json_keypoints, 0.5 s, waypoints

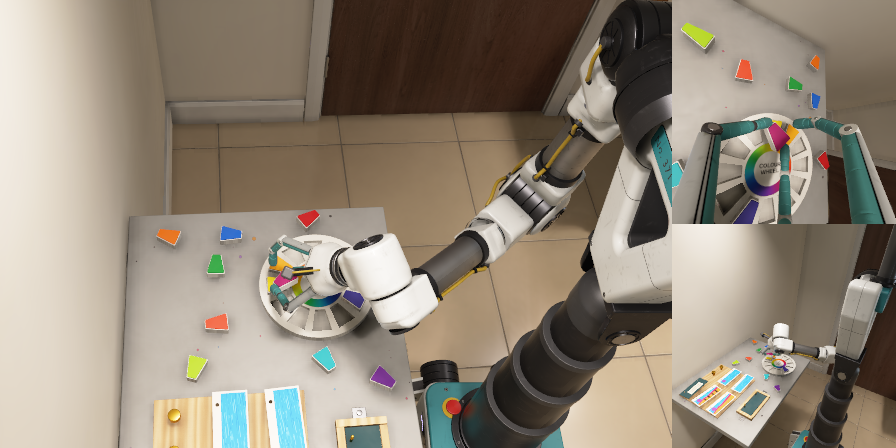R 477 -153 78, 45 -38 -81, -35 -91 24, 39, tips 0 -27 199, 19 11 198, -24 16 200. Base. Camera 510 485 1251, -9 -53 -84, -100 3 9
{"arm": {"points": [423.2, -106.7, 174.9, 487.7, -125.6, 71.1, 467.1, -179.4, 85.1], "thumb": [0.0, -27.1, 199.4], "index": [19.4, 10.9, 198.3], "middle": [-24.2, 15.6, 199.5]}, "base": [0.0, 0.0, 0.000]}

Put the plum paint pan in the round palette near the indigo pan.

{"arm": {"points": [315.6, -144.6, 147.0, 370.0, -190.4, 47.9, 347.7, -225.8, 61.9], "thumb": [0.0, -23.1, 198.7], "index": [19.1, 10.7, 198.2], "middle": [-19.5, 10.2, 198.3]}, "base": [0.0, -0.1, 0.000]}
